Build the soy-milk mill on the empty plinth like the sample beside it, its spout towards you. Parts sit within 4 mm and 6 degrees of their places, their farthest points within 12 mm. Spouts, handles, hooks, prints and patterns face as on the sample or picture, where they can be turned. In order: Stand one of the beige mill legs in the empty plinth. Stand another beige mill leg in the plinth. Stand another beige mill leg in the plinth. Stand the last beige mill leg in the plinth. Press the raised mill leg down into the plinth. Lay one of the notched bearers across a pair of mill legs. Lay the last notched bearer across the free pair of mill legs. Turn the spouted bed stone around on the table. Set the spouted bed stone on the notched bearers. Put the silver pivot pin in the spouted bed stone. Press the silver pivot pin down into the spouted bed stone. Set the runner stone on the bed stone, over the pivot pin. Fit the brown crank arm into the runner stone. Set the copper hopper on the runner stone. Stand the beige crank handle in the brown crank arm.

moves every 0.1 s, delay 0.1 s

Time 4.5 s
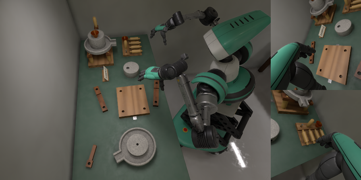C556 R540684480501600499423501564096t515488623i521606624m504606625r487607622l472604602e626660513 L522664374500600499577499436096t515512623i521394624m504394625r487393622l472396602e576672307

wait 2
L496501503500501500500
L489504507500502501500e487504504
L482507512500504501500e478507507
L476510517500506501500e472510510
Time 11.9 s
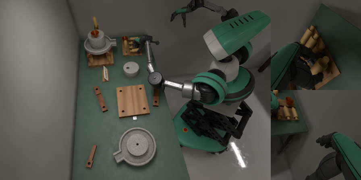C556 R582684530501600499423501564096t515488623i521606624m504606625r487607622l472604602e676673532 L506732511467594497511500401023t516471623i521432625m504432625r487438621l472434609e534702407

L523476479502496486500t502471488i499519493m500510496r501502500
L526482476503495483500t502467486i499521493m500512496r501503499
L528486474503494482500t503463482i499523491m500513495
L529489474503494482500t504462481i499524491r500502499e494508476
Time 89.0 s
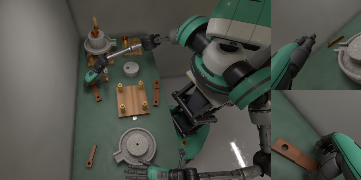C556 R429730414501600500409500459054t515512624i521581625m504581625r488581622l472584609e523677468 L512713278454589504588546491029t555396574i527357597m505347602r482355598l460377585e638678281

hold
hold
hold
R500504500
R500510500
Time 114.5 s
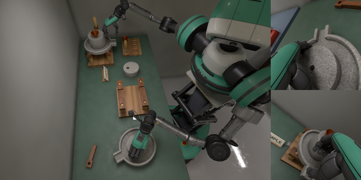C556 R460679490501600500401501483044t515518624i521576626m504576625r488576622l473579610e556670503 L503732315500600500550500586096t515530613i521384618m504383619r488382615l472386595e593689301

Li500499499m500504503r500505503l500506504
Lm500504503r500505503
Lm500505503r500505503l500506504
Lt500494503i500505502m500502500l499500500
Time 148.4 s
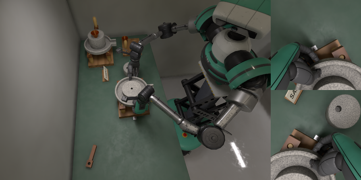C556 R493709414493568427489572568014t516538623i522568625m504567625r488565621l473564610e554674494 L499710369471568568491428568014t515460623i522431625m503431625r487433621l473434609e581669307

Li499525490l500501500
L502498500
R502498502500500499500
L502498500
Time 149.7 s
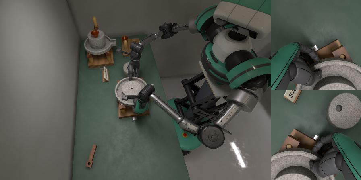C556 R493710414494567426489573567020t517535623i522570625m504569625r488568621l473567610e555674495 L499710369471569567491429570019t516463623i523428625m503429625r487430621l473433609e580669308

Rt499488501i499502500m500502500 Lt499517501i499498500m500499500r500499500
Rt499494501i499498500m500499500 Lt500509501i499502500m500502500r500502500
Rt499495500i500501500m500501500r499503500l500503500 Lt500506500i499499500m501500500r500498500l500496500
R500499502t500496500i500502500m500503500r499504500l500504500 L500499498i499499500m501498500
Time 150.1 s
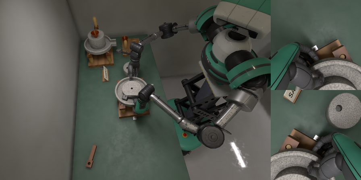C556 R493710414494567426489573567035t515522624i521573625m504573625r488571621l473574610e555674495 L499710369472569567491429570038t515479624i522425625m503426625r487427621l473426609e580669308

R500499504i500503500 L501499495i500499500
R500499506 L501499494i500501500m500499500
R499499506 L501499494
hold
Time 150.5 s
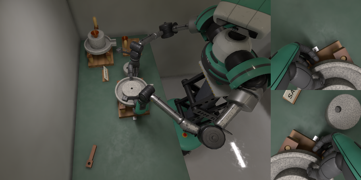C556 R493710416494567426489573567041t515519624i521575626m504575625r487575621l473578610e555674496 L500710368471569567491429570042t515481624i521424625m504425625r487425621l473423609e580669307

hold
hold
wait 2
R499501500
hold
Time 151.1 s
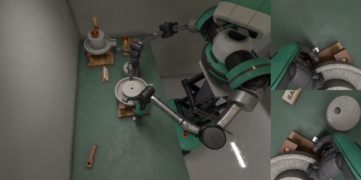C556 R493710417494567426489573567042t515519624i521575626m504575625r487575621l473578610e555674496 L500710367471569567491429570042t515481624i521425625m504425625r487425621l473423609e581669307

hold
hold
R500494500
R500488500
R500480499
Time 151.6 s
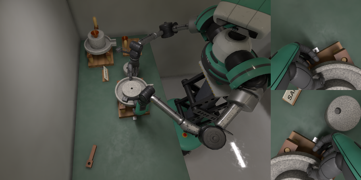C556 R492710417494567426489573567042t515519624i521575626m504575625r487575621l473578610e555674496 L500710367471569567491429570042t515481624i521425625m504425625r487425621l473423609e581669307

R500475499e494489501
R500470500
R500470500
R501476500
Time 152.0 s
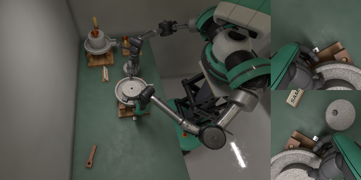C556 R492700416493567426489573567042t515519624i521575626m504575625r487575621l473578610e553670496 L500710367471569567491429570042t515481624i521425625m504425625r487425621l473423609e581669307

R501484500
R500491500
hold
hold
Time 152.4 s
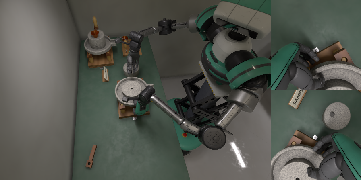C556 R492693416494567426489573567042t515519624i521575626m504575625r487575621l473578610e551668495 L500710367471569567491429570042t515481624i521425625m504425625r487425621l473423609e581669307

hold
Rt500499500i500502500
Rt500492502i501509502m500505501r500495498l500499500
Rt500482502i502520502m501515502r501478487l502484496
Rt500474500i502522500m501524501r502467467l505468482
Rt500477497i502520496m502525499r503472454l506464461
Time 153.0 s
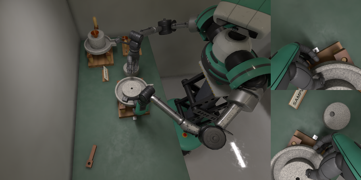C556 R492693416494567426489573567058t515510626i522586628m504581626r487567618l473573609e551668495 L500710367471569567491429570042t515481624i521425625m504425625r487425621l473423609e581669307

Ri501511497r502488462l503479458
Rr501498479l501494472
Rl500500490
Rr500500496l501500495
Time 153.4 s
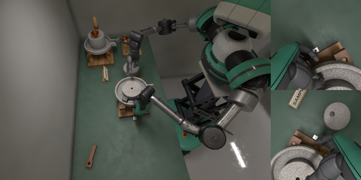C556 R492693416494567426489573567096t515488623i524604625m506606626r490540570l478539565e551668495 L500710367471569567491429570042t515481624i521425625m504425625r487425621l473423609e581669307

R500500502500499500500t500505502i500493501m500495500r500500498 L501496500
R499500504501497500500t500511502i500488501m500489500l500501497 L501490500
R498502509502493500500t500511501i500488500m500488500 L500481500
R497503515504488500500t500512500i500489500m500488500 L500472500
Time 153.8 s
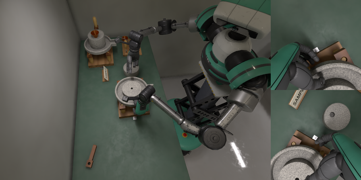C556 R492693417495567426488573567092t515492624i524598626m506601625r490540566l479539560e551668496 L500708367471569567491429570042t515481624i521425625m504425625r487425621l473423609e581669306

R496504521506485500500t500510500i500488500m500488500 L501469496e496486496
R495505524507483501500t500511500i500488500m500488500 L502473489
R496505524507481501500t500512500i500489500m500488500 L504481477
R496506524507481501500t500510500i500488500m500488500 L505489465
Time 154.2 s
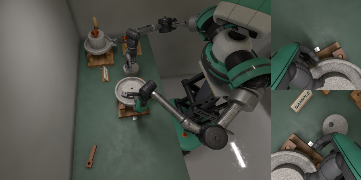C556 R491695425509573432474568569063t515507625i524583625m506585626r490540566l479539559e552666498 L500697365471569566491429570042t515481624i521425625m504425625r487425621l473423609e580664305

R496505524506481502500t500510500i500489500m500488500 L507497456
R495505524506481503500t500509500i500495500m500495500 L507502451
R496505524506481503500t500509500i500496500m500494500 L508505449
R496506524507481503500t500509498i499493499m500494498r500500499l500500499 L508507447
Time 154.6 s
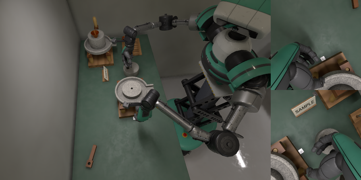C556 R490698435524579443454561564037t515519625i524570625m506572626r490540566l479539559e553663502 L502695348471569567491429570042t515481624i521425625m504425625r487425621l473423609e588662297

R496506525506481504500t500501500i500498500m500498500r499500500l501500500 L508509446e526491483
R496506524506481504500t500505499i500497499m500497499 L508510447e524490485
R497506524505481504500t501517496i499493498m500492498r500500498l500500498 L508511448
R497506524505481505500t500500501i500502500m500501500r501500500l500500501 L508513450
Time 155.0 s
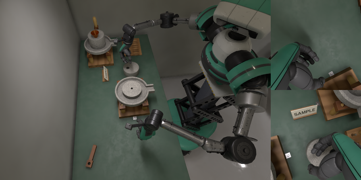C556 R489701446534584458435553554027t515525624i523566625m506568625r490540566l479539559e555661506 L505699326472569566491429570042t515481624i521425625m504425625r487425621l473423609e598658290

R497506524505481505500t500495501m500503501l500500501 L507515455
R497506524504481505500r500500501 L506518460
R497506525504481506500e511493515 L504519469
R497506525503481506500 L503517482
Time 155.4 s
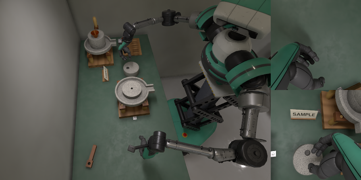C556 R487703456537589474419545537026t515527624i523568625m506568625r491540566l479539560e558660511 L508705307472569566491429570042t515481624i521425625m504425625r487425621l473423609e605657288

R497505524503481506500 L501512492
R498506524503481506500 L501506498
R498506524502482507500
R498507525502482507500
